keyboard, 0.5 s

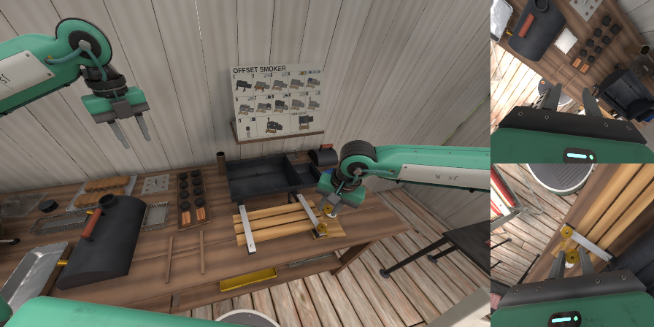R 264 455 298, 0 100 0, -85 0 53, 28. L -292 240 371, -1 100 0, 72 1 69, 42. Base. Head 6 41. Camera 677, 0 66 75, 100 0 0

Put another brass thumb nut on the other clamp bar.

R> a103 r23 s38 q22 x28
